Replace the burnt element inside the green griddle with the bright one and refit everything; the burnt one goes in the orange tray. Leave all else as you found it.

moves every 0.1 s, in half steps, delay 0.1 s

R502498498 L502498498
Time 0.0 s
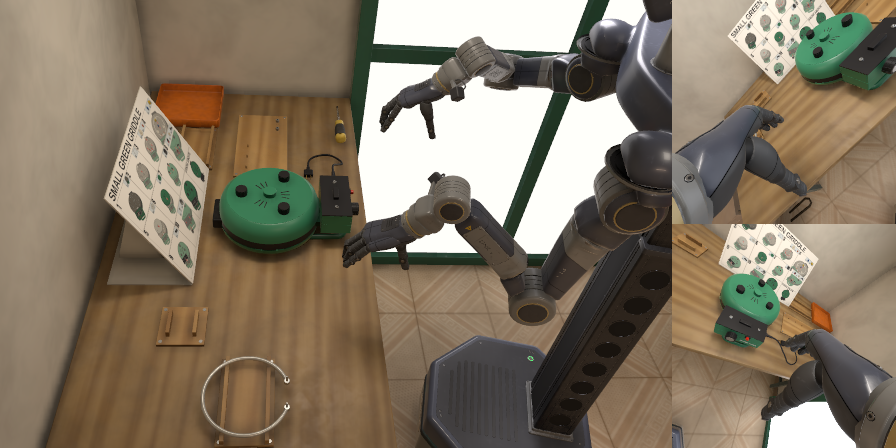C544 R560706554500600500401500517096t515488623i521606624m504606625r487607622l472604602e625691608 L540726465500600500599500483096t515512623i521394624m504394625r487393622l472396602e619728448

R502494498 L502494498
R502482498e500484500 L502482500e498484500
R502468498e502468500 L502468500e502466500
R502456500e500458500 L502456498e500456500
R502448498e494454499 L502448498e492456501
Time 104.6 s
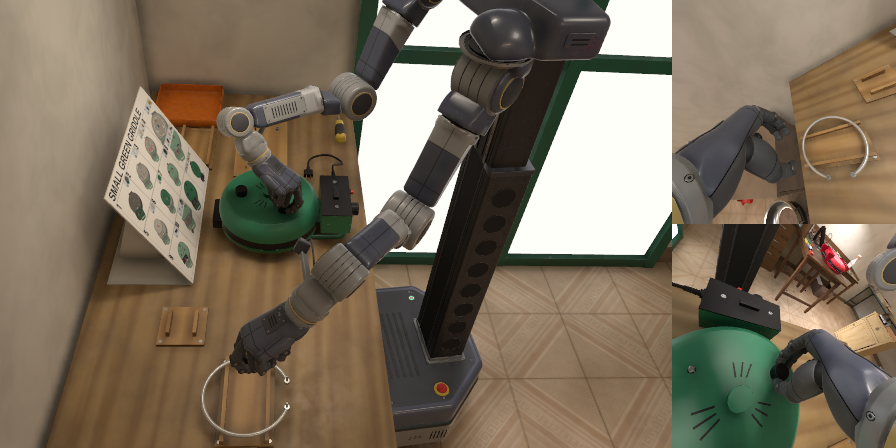C544 R488740518500600500593500464020t514528624i523563626m506563625r490543556l478542551e525691564 L488719397500600501594500534042t515482624i523425626m506425625r490460566l479461560e550695465

hold
Rt502513496i499492497m500493497
Rt501505499i500496499m500497499
R502498504500506500500t500499500i500501500m500501500
R502498504500514500500t500498500i500502500m500502500
R502498504500524502500t500497500i500503500m500503500
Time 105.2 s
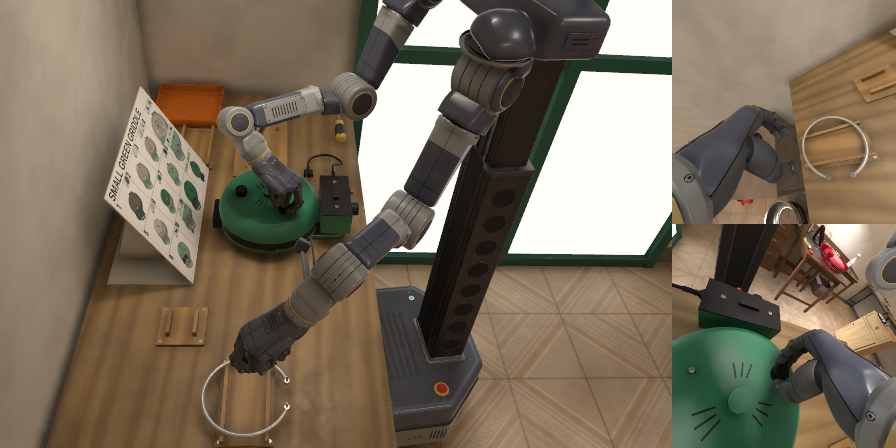C544 R488740518501600500592500460024t513527624i524565626m506565626r490543556l478542551e526691565 L488719397500600501594500534042t515482624i523425626m506425625r490460566l479461560e550695465

R502498502500548502500t500496500i500504500m500503500
R502500502500572500500t500498500m500503500e551530516
R504500500500590500500
R504500500500600500500i500502500
R502498502500606500500t501500500r500498504l500499503
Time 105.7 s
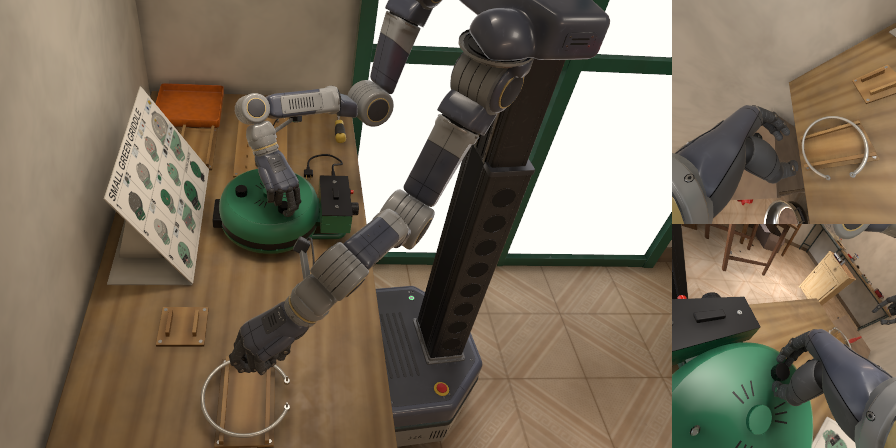C544 R488740518500600501544500410030t513524624i524569626m506569626r490543556l478542551e541700571 L488719397500600501594500534042t515482624i523425626m506425625r490460566l479461560e550695465

R502498502500606500500r500499504
R502500502500602502500r500498507l501498506
R502500502500596502500
R502498502498590500500t501500501r500500503l500500503
R502498500498586500500r500500502l500500502
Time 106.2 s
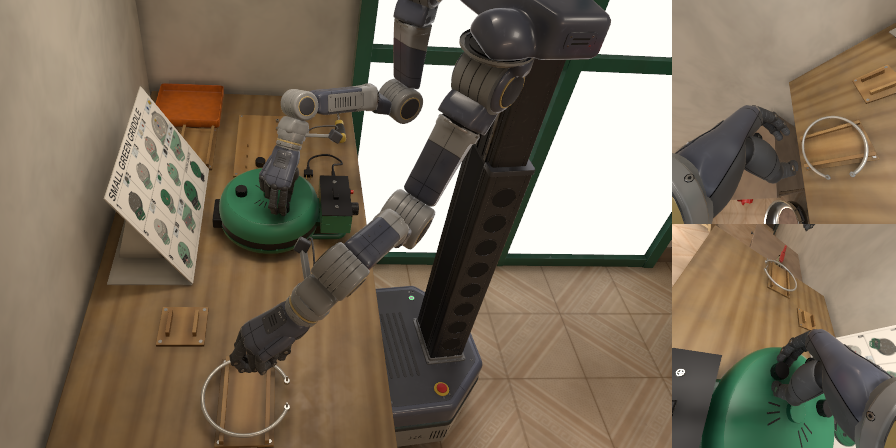C544 R488740519500600501452501412031t514524624i524570626m506569626r490541563l478539557e559705587 L488719397500600501594500534042t515482624i523425626m506425625r490460566l479461560e550695465

R502500500500584500500t501500500r500500502
R502500500500584500500
R502500500500586500500r500500502l501500501
R500500500500590500500
R500500502500598500500
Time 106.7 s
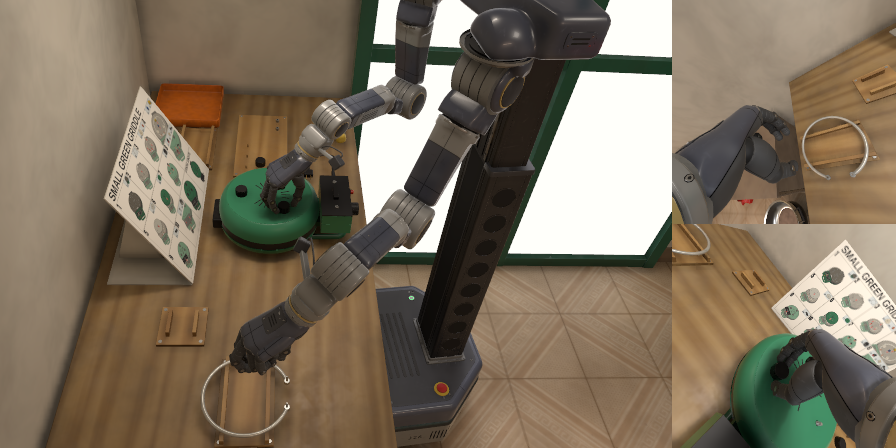C544 R488740518501600500403501475031t515524624i524570626m506569626r490541566l479539559e559705588 L488719397500600500594500534042t515482624i523425626m506425625r490460566l479461560e550695465

R500498502500606500500e485490422
R500498502500608502500
R502500502502608500500
R502500504502608498500
R502498502500598500500
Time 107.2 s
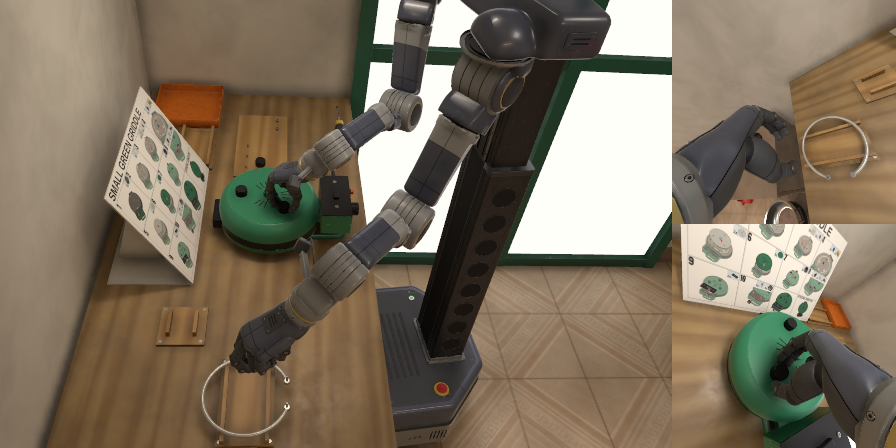C544 R488740518500600500421500562031t515524624i524570626m506569626r490541566l479539559e555701569 L488719397500600500594500534042t515482624i523425626m506425625r490460566l479461560e550695465

R502498504500576500500
R502498504500550498500
R502498504500522500500
hold
R504500502
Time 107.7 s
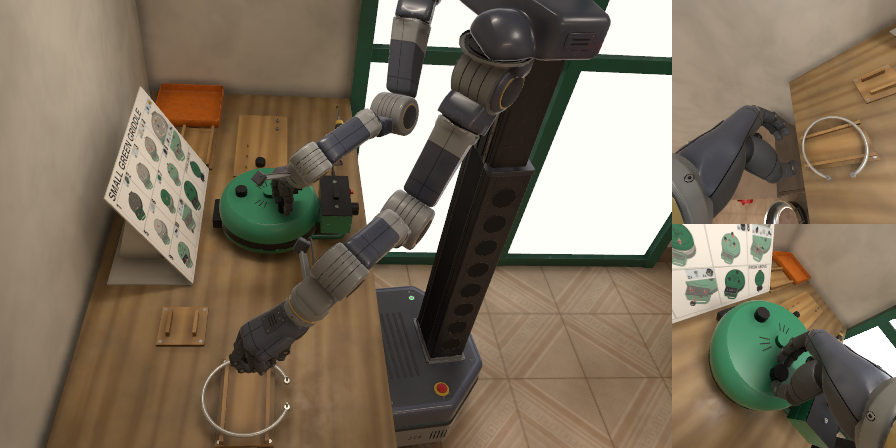C544 R488740518500600500461500592031t515524624i524570626m506569626r490541566l479539559e550693553 L488719397500600500594500534042t515482624i523425626m506425625r490460566l479461560e550695465

hold
hold
Rt500503500i500495499m500496499
Rt500504500i500494499m500494499
Rt500504500i500494500
R502498502500498500500t500499500i500496500m500496500
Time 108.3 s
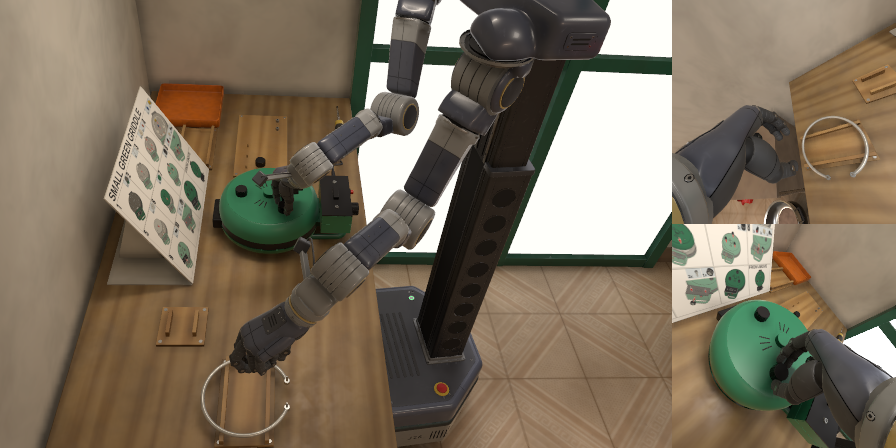C544 R488740518500600500461500592024t515526624i524565625m506565625r490541566l479539559e550693553 L488719397500600501594500534042t515482624i523425626m506425625r490460566l479461560e550695465

R502498502500496500500i500501500m500496500
R502500502500496500500t500503500i500498500m501500500
R502500502498494500500t501511498i499495499m500497499r500500498l500500499
R502498502498490500500t501516496i499492498m500495497r500500497l500500497
R502498502500478500500t501512497i499494498l501500497
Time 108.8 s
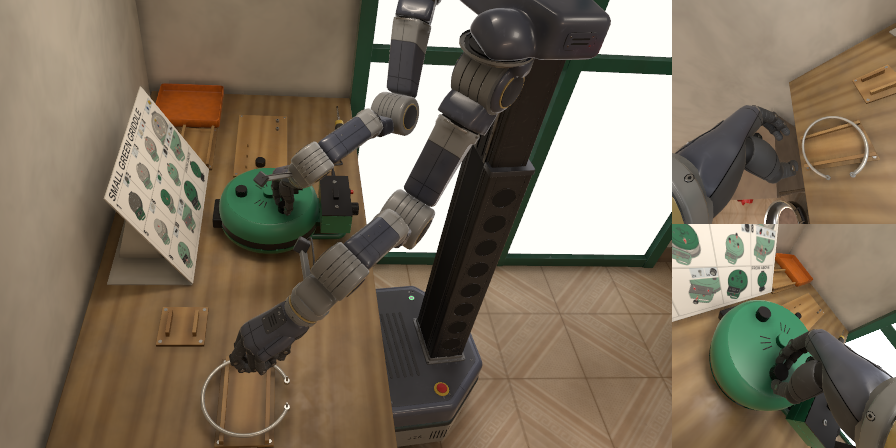C544 R488740518500600500457500590021t515527624i524564626m506563625r490541565l479539559e550694554 L488719397500600500594500534042t515482624i523425626m506425625r490460566l479461560e550695465

R500498502500462500500t501512497i499493498m500494498r500500497
R500498502500442500500t500512497i499492498r500500497l501501498
R502498502500424500500t500513497l500500498
R502498502500410500500t501514497r500500497l500500498
R502498502498402500500t501515496l500500498
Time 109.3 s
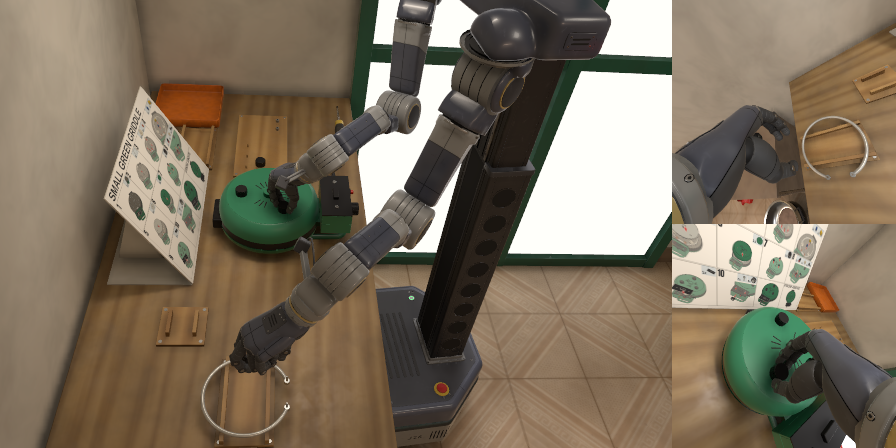C544 R488740518500600500417500556020t515528624i524563626m506562625r490540561l479540555e555701571 L488719397500600501594500534042t515482624i523425626m506425625r490460566l479461560e550695465

R502498502498398500500i499491497m500493497r500501497l500501498
R502500502500396500500r500501497l500501498
R502500502500402502500t501517495i498490497l500501498
R502498502500408502500r500501498
R502498502500412500500l500501499
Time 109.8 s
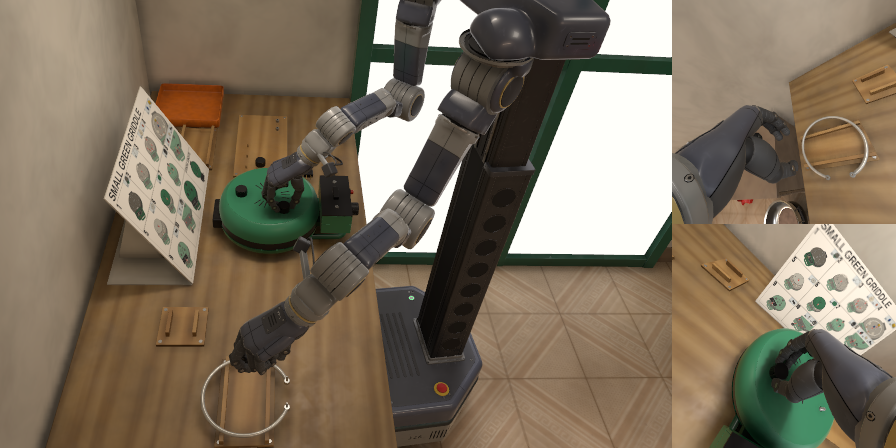C544 R488740518500600500407500464019t516528624i524563625m507562625r490541557l478541552e560705590 L488719397500600500594500534042t515482624i523425626m506425625r490460566l479461560e550695465

R502500502500414500500r500501499
R502502504498416498500
R502500504498414498500
R502500502500412500500
R502500502500408500500
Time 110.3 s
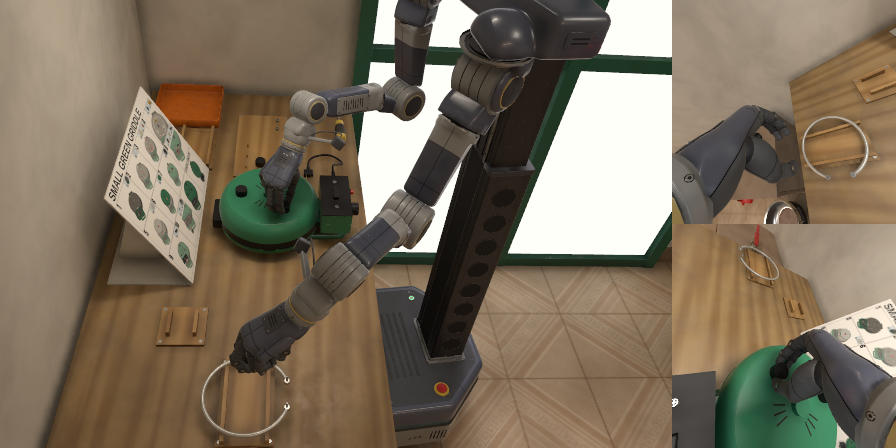C544 R488740518500600500455500411019t515529624i524563626m507562625r490542556l478542551e558704587 L488719397500600500594500534042t515482624i523425626m506425625r490460566l479461560e550695465

R502500502500400500500
R502500502500396500500
R502498504500396500500
R502498504500396500500
R502498504500396500500
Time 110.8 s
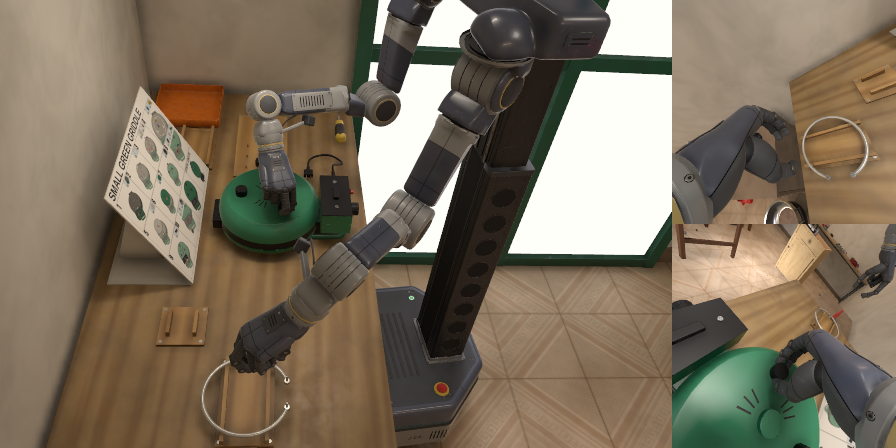C544 R488740518500600500547500412019t515529624i524563626m507562625r490542556l478542551e539699573 L488719397500600500594500534042t515482624i523425626m506425625r490460566l479461560e550695465

R502498504500414500500e438458463
R502498504500436500500
R504492504500462502500
R504484504
R504484504
